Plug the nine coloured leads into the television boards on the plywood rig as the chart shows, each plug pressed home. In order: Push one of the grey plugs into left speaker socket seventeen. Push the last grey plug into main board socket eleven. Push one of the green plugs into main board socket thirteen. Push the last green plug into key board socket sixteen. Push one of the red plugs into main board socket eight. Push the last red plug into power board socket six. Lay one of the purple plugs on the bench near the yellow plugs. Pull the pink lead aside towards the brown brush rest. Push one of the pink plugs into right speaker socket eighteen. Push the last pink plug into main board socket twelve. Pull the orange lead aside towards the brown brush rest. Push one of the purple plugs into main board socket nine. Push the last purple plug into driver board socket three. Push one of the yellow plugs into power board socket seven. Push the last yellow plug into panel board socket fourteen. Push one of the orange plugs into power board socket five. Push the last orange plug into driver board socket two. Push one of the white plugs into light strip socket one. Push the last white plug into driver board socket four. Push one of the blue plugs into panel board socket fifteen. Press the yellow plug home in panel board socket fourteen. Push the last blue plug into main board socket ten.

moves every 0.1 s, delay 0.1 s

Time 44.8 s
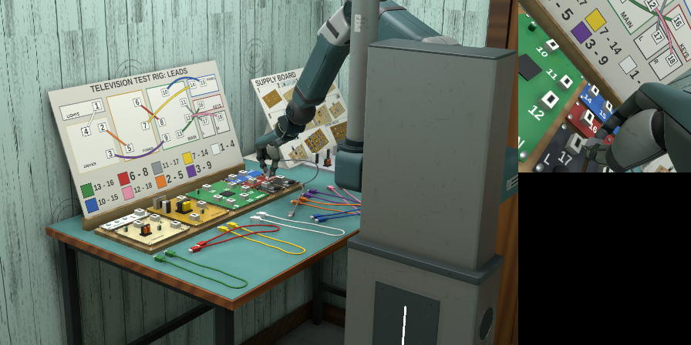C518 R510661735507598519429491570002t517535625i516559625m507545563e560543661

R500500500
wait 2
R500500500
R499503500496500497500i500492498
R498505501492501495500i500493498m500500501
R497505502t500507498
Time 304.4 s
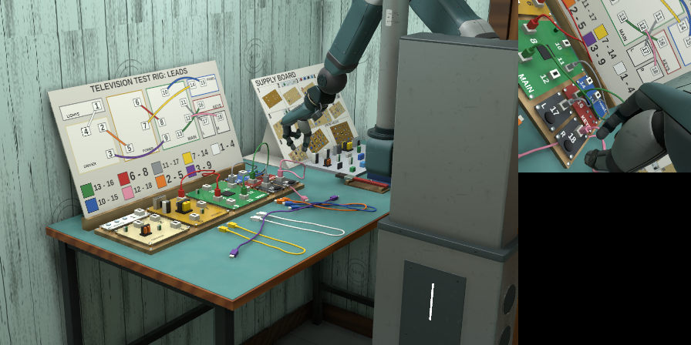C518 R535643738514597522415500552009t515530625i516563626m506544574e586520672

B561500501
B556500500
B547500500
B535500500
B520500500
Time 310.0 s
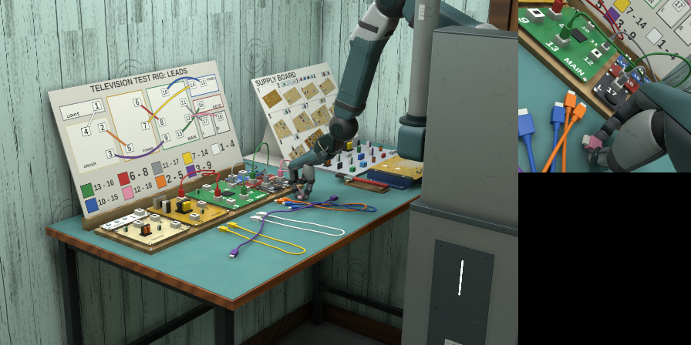C518 R531674722492599492429500570003t513533625i516558626m506544567e583540690

R501504506486528516500
R501505505488526518500
R502506505490523519500
R502506504491521519500
R501506504492519520500
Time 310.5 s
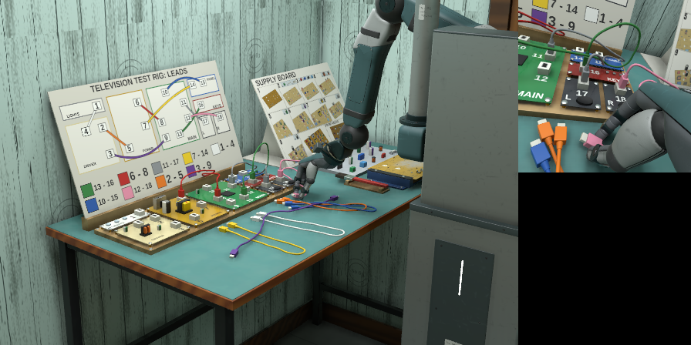C518 R530674724457589484465500594002t516535625i516560626m506544566e583544693

R501506504494517520500i500493498
R501507503495514521500
R501507503496513521500
R501507503496511521500
R500507504497509521500
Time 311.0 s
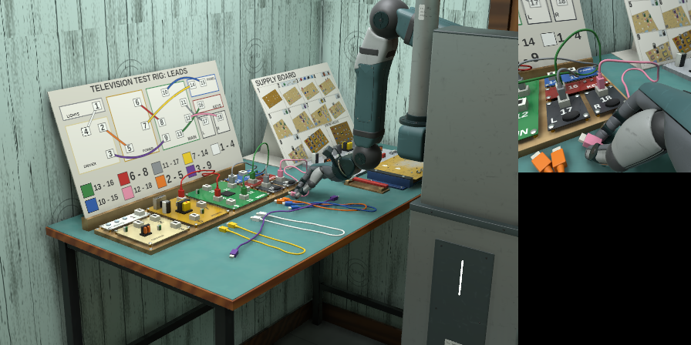C518 R529675726422562493491499600002t517535625i516558626m506544566e580555697

R499507504497508521500
R499506503498506516500
R500504502499503508500
Rt499509498i501493498
hold
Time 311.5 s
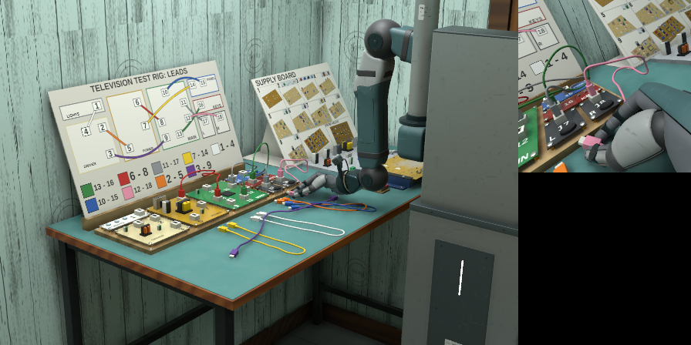C518 R528675727412547498497500600002t517534625i516558626m506544566e578565698

hold
Rt499511497i501492498
R500501500t499517494i502486495
R500493501t500521492i503482493m500500499
R500484501t500522492i503481492m500500498
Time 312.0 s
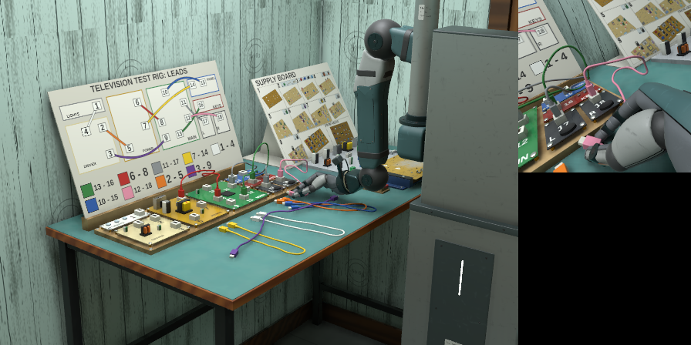C518 R528675727412547498497500600001t516535625i516558626m506544566e579564698

R500477501t501518494i503483494
R500478500t500513496i502488496m500501498
R500486500t500511497i502490497
hold
Rm500500499
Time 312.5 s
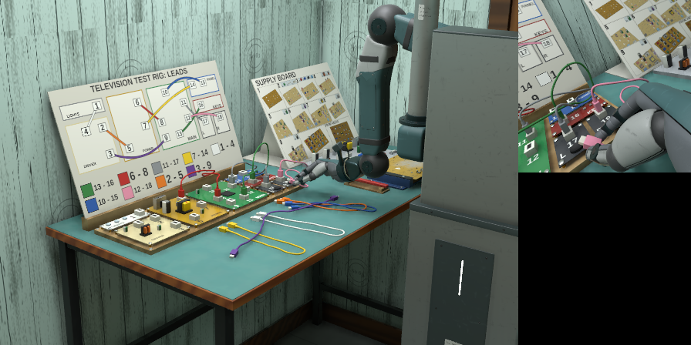C518 R529666727412547498498500600002t515535625i516559626m506545563e580556697

hold
hold
R505484516501500488500
R510468534501499476500
R514458542502496470500t502513496i501489496
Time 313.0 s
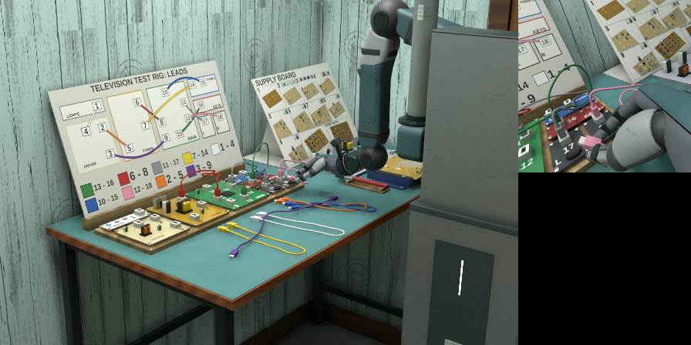C518 R531659736424565497496500600002t515535625i516559626m506545563e585545697

R515459543503493470500t502514496i502487496
R514461543504489470500t502516495i502485495
R514461544505485469500t502518494i503484494
R514461543507480469500t502519493i503482493
R514461543509476471500t502520492i503480492
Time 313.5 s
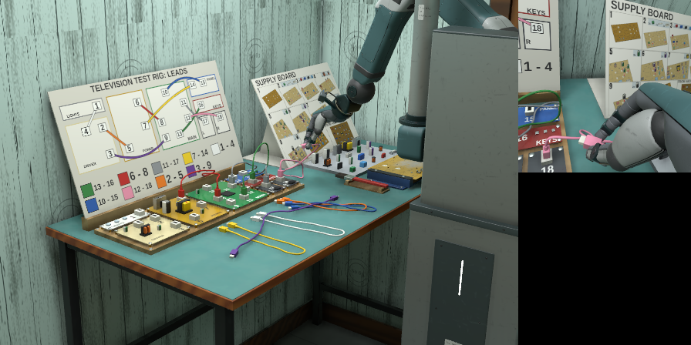C518 R539642755464593492475499597001t515535625i516559626m506545563e602523694

R513462542512472472500
R513466539513470475500
R509478525509480484500
R504492510504491493500
hold
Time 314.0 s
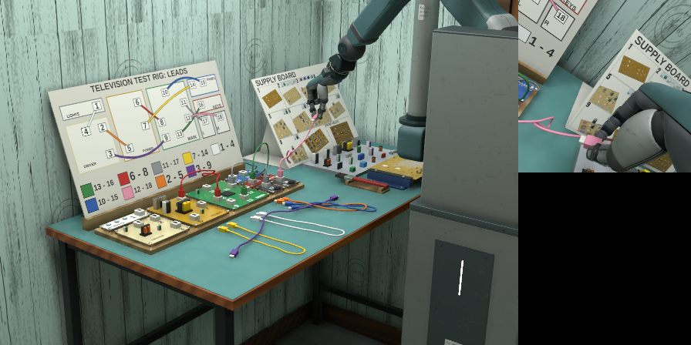C518 R546629770500600500440500580001t515536625i516559626m506545563e607520695

Rt502515495i503486495
R501500500t502511497i502490497
hold
R501500500
Rt501511497
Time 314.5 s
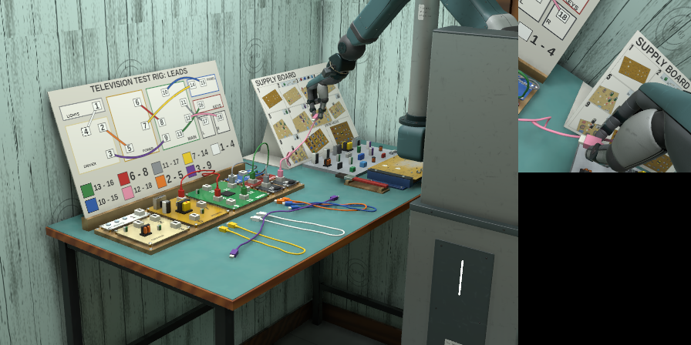C518 R546629771500600500440500580002t516535625i516559626m506545563e607520695

R501500500
hold
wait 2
B495500500
B485500500
B472500500
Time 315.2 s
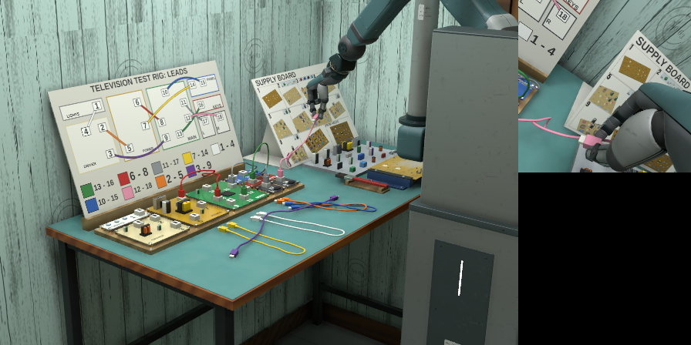C518 R545629769500600500440500580002t516535625i516559626m506545563e605520693

B460500500
B449500499
B441500499
B435500499
B433500499
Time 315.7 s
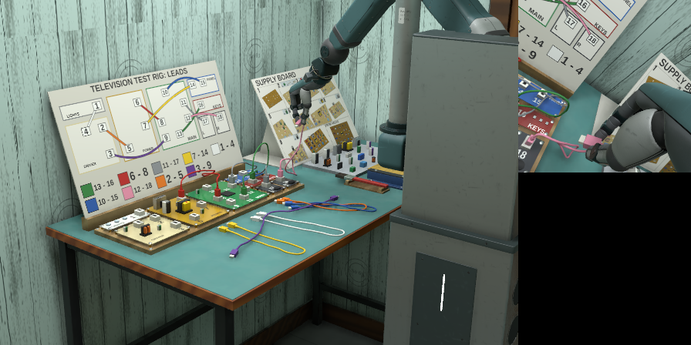C518 R528629749500600500440500580002t516535625i516559626m506545563e589520673

B433500499
B436500499
B442500499
B450500499
B460500500
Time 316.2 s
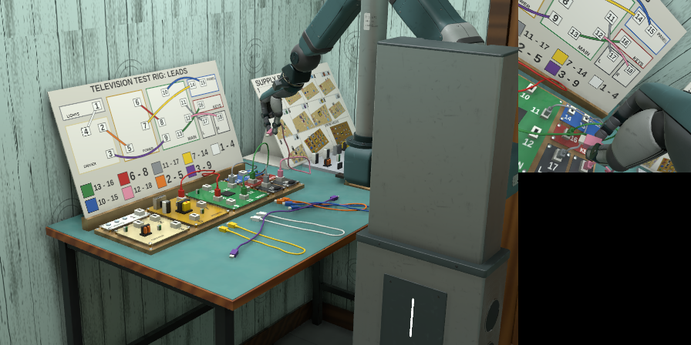C518 R508629725500600500441500580002t516535625i516559626m506545563e569520649

B472500500
B485500500
hold
hold
hold
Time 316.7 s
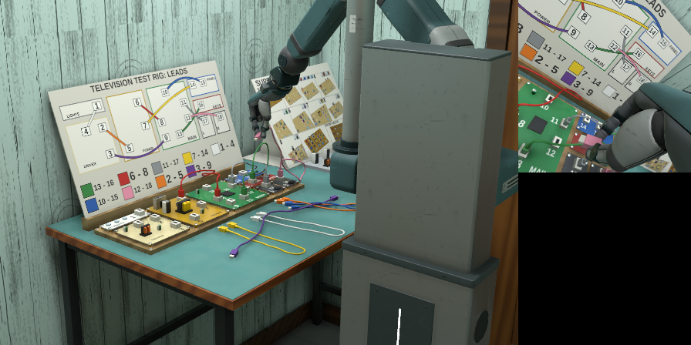C518 R503629719500600500441500580002t516535625i516559626m506545563e564520643

hold
hold
hold
hold
R490515516504496499500
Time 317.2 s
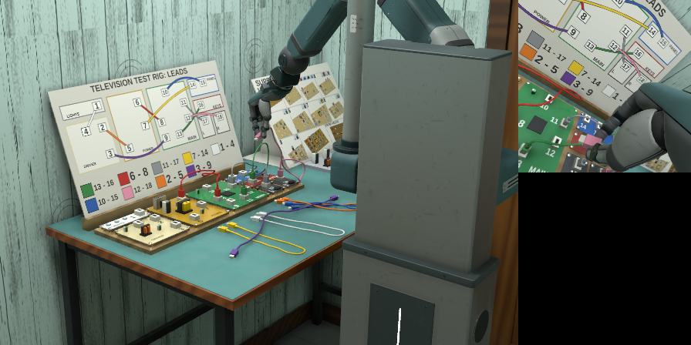C518 R503629719500600501440499580002t516535625i516559626m506545563e564520643

R480531532508492498500
R477540538509491498500t501512496i501488496
R481538532509493499500t502514496i502487496
R488534518506495500500t502515495i502485495
R494533508504497500500t502517494i503483494
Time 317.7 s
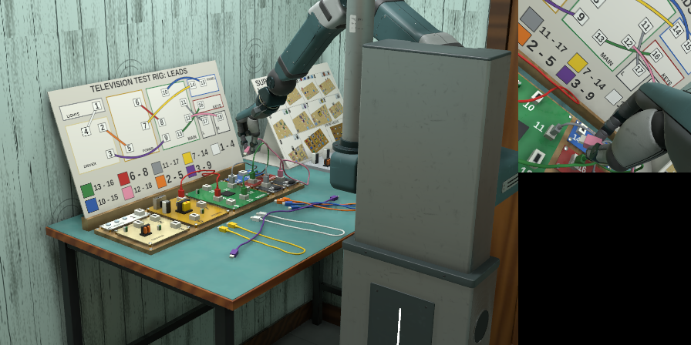C518 R494648734503599513431493572001t517536625i516559626m506545563e556539654

R497532502t501518494i503481493
R499530499t501516495i503483494
R501524496t500511497i502488496
R504520494t500510497i502489497
R507513492
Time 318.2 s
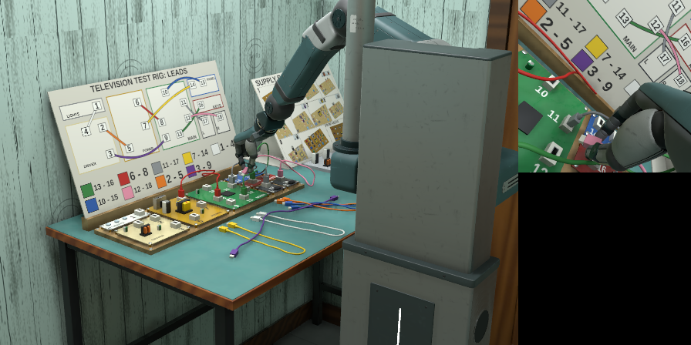C518 R495660733503599514430492571002t517535625i516559626m506545563e553548657

R508508492t499511497
R506503495
R503501498
hold
hold
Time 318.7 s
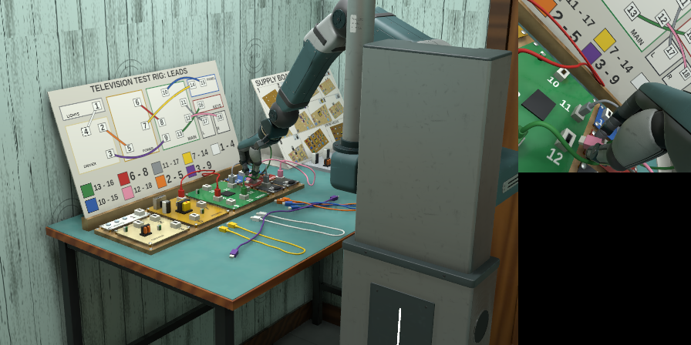C518 R497662731502599514430491571002t515535625i516559627m506545563e554547657

R501502499
R503504499499501500500i501489497m500500501
R503507500t500510497i501490497
R501507500500500500500m500499502
R498503498
R496498495500499500500
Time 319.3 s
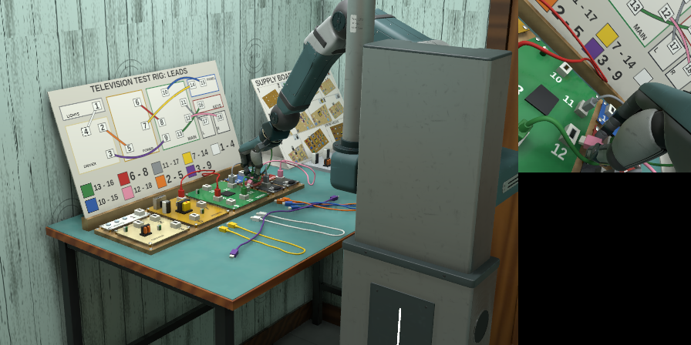C518 R497665731503599514431492572001t515535625i515559627m506545564e553549658

R495496494500499500500m500500501
R495497494500499500500
R497497496
R499495499m500500501
R499493500
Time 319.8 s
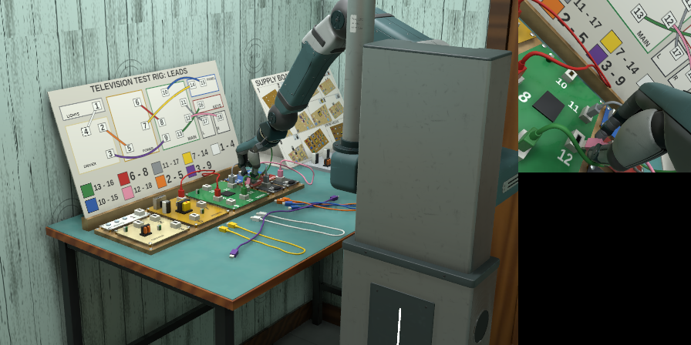C518 R496664729502599514430492571001t514536625i515559627m506544565e553547657

R499491498
R499493495500499500500
R498496493
hold
hold
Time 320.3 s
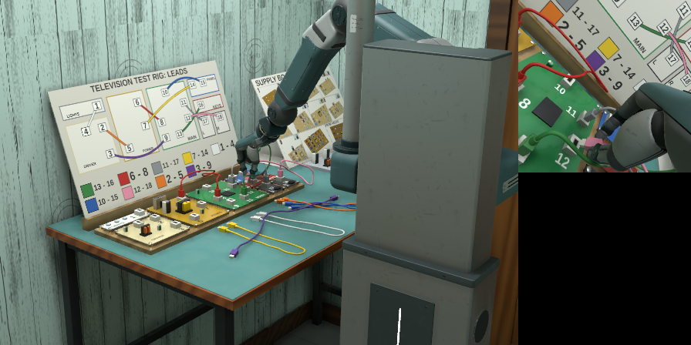C518 R495661727502599514429492570001t515535625i515559627m506544566e553545655

hold
hold
hold
R499503500502494495500
R498506500503490492500
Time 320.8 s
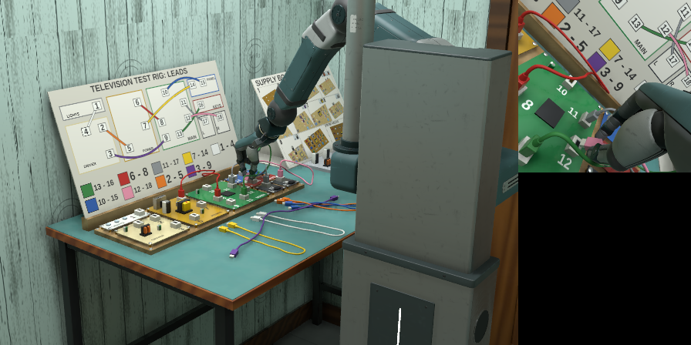C518 R495661727503599514429492570001t515535625i515559627m506544566e553545655

R498506501502492493500
R498504502
R499503502
R499503502
R500502500
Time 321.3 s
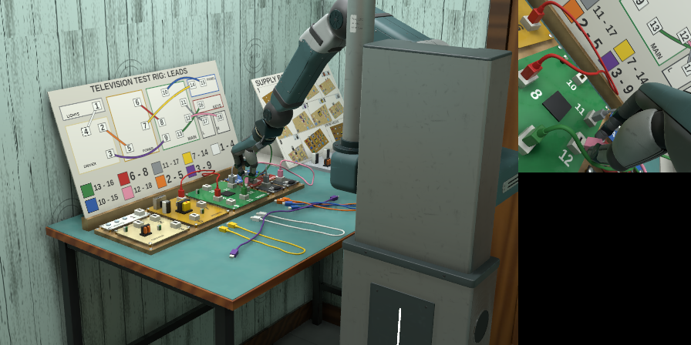C518 R494663728509598517422496562001t515535625i515559627m506544566e552548656

R501501497
R499500495
R496499494499500501500
R496499495498502501500t501511497i502489497
R497500495497503502500t501510497i502490497
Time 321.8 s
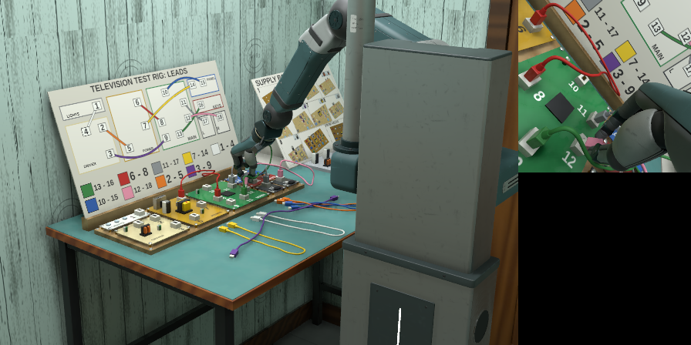C518 R493663726508598516423496563001t514535625i515559627m506544566e551547655

R497501495497504503500t501511497i502489497m500500499
R496500496497505503500t501509497i501490497
R497499498497504502500
R499500500m500500501
R501500501
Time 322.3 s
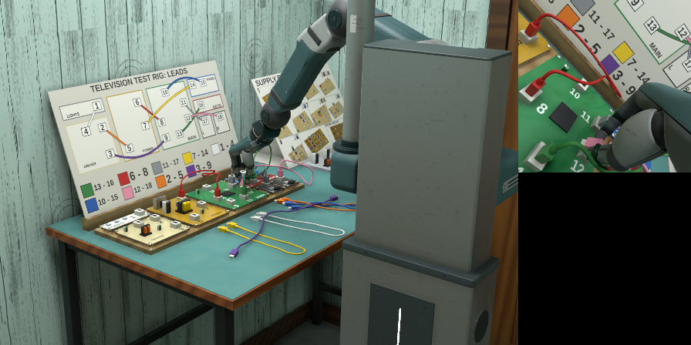C518 R492663725505599510427497568002t515535625i515559627m506544565e551548655

R503500501
hold
R501500500
hold
hold
hold
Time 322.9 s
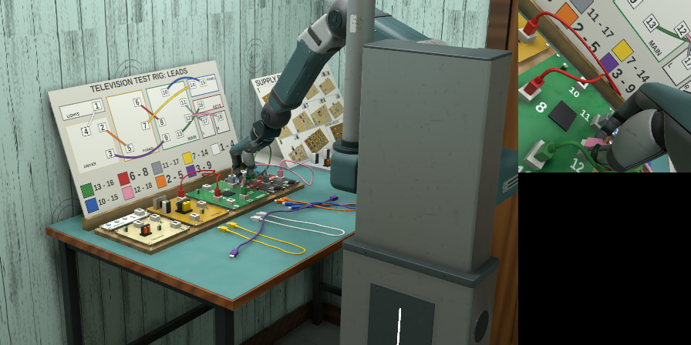C518 R492664725505599510427497568002t515535625i515559627m507544566e551547655

R502496502501501501500
R505493503502501502500
R508493505503502502500
R509496506503502502500
R506498505
hold
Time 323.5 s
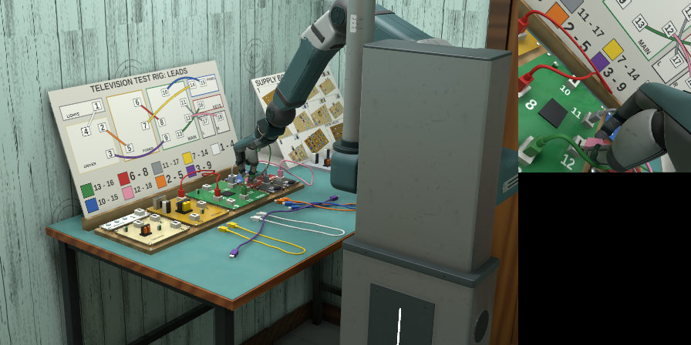C518 R495661727502599514429492570002t515535625i515559627m507544566e553545656

hold
hold
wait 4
R498502499499498498500
R496504499499497496500
R496504500
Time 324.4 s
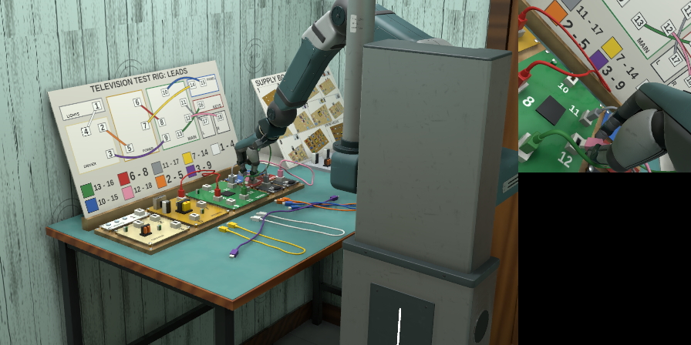C518 R494662727505599513427495568002t515535625i515559627m507544566e552546656

R498503502
R499504502
R499504502500500500500
R500502500
R501501497
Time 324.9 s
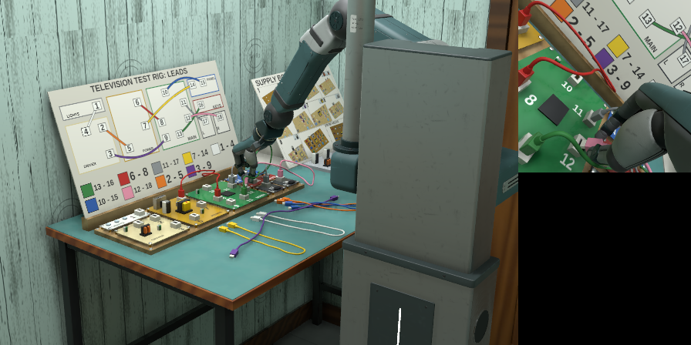C518 R494664728505599513427495568002t515535625i515559627m507544566e552548656

R499500495t501510498
R496500495500499500500
R495500494499499500500t501511497i502489496m500500499
R496500494499500500500t502513496i502488496m500500498
R496501495499501501500t503514496i502486496
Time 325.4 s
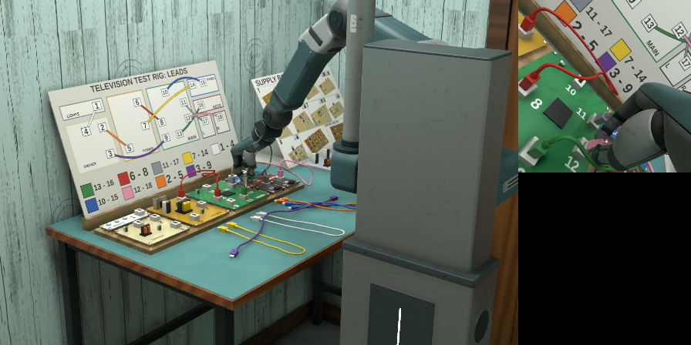C518 R492663726505599513426495568001t513535625i516559626m507544565e551547655

R496501495499501501500t503515495i502485495m500501498
R497501497499501501500t504516495i503484495
hold
R500501500m500500499
R502501500
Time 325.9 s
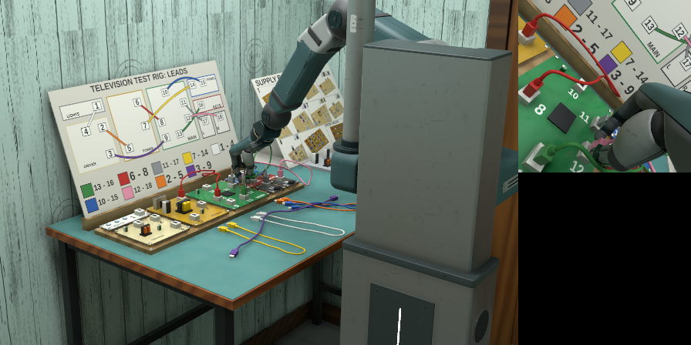C518 R492664725504599512427495568001t512536625i516559627m507545563e551547655

hold
R500501499
hold
hold
hold
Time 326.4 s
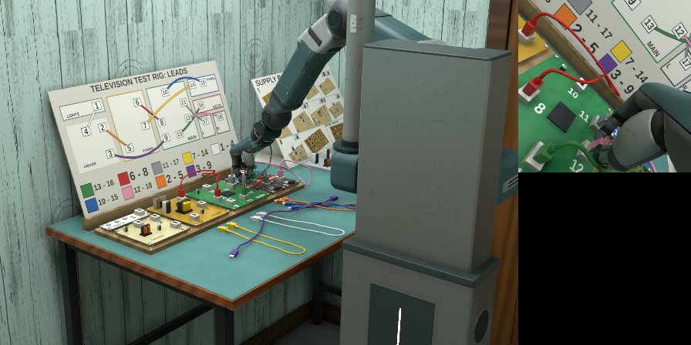C518 R492664725504599512427495568001t512536625i517559627m507545563e551547655

hold
R500501500499501500500
R499501500498503501500t504517495i502483494
R500502500498503502500
R501502499500500500500
R502502498502496498500
R501503498501500500500i503482494
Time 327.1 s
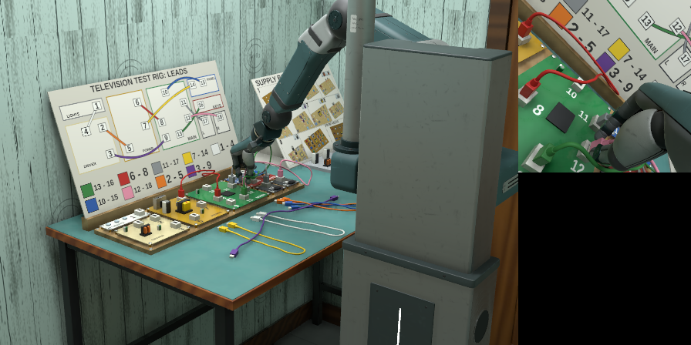C518 R492664725504599511428495570001t512536625i516559627m507545563e551547655

R501503499498505504500
R500503501499504503500
R499504501501499500500
R500504499503496498500
R501505497503496498500
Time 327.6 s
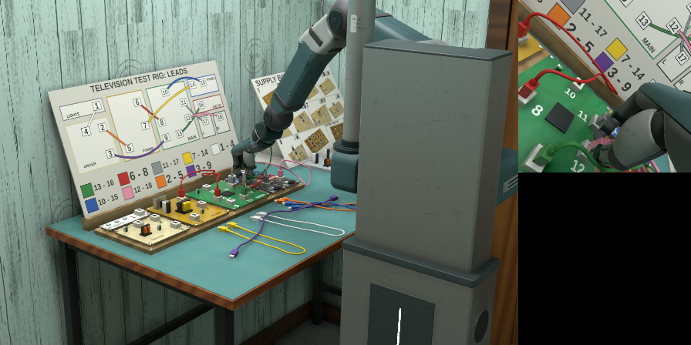C518 R492664725502599513429493570001t512536625i517559627m507545563e551548655

R501505499501500500500
R501505500499503502500
R500505501498503502500
R500505500
hold
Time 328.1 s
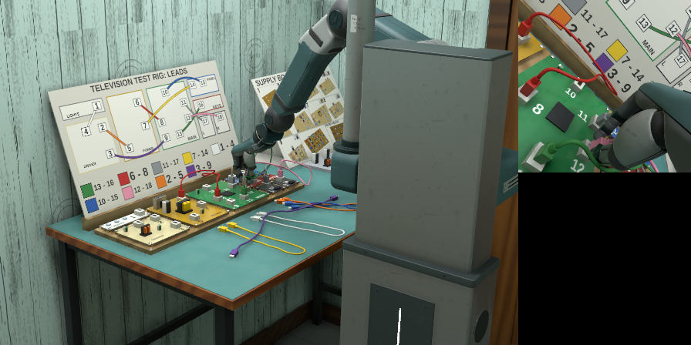C518 R492664725500599513430491571001t512536625i517558627m507545563e551548655

hold
R500504500
R499503501500500500500
R499503501501499499500
R500503501501498499500
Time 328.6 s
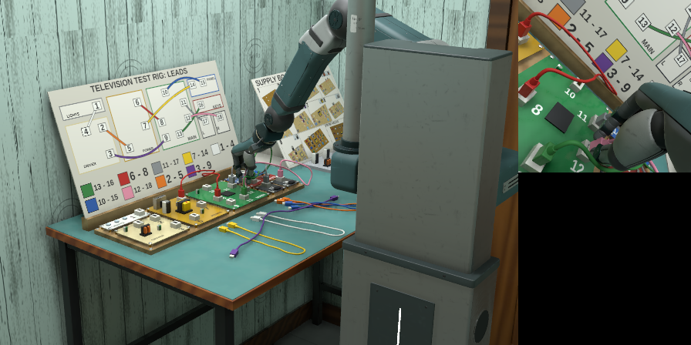C518 R492664725501599513429491570001t512536625i517558627m507545563e551548655

R500503501500500500500
R501504500499502501500
R502504499498503502500
R502504498
R500504497
